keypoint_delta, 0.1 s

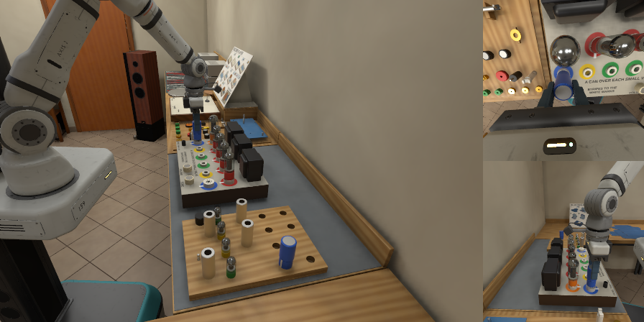R -165 395 1001, 0 100 0, 26 0 -97, 34. Base. Camera 532, 1 48 88, 100 -3 0

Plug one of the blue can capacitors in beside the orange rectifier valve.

R500512500509500467491500533 B500500500
